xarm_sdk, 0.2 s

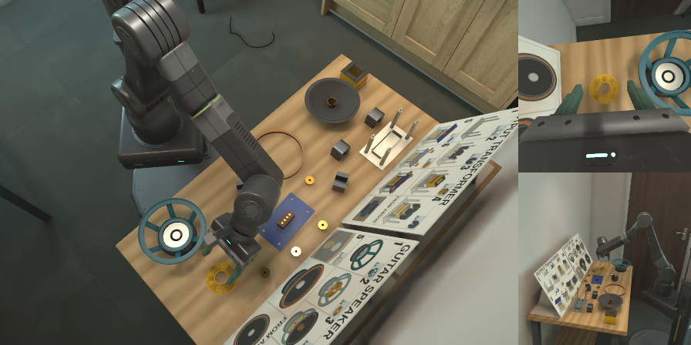R 553 202 101, 35 -45 -82, -78 -63 1, 76. Camera 747 310 996, -42 0 -91, 7 100 -4
arm.set_servo_cartesian([552.7, 201.9, 101.3, 179.6, -34.6, -51.0])
arm.set_gripper_position(587)

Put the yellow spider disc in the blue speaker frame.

arm.set_servo_cartesian([552.8, 202.4, 95.4, 179.6, -34.3, -50.8])
